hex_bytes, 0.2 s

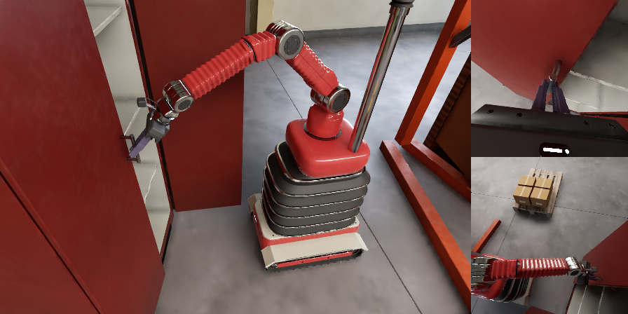R -358 695 822, -65 75 -10, -16 0 99, 13. Camera 1685, 0 66 75, 100 0 0

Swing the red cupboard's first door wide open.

6F975F7197F57ED803FF8
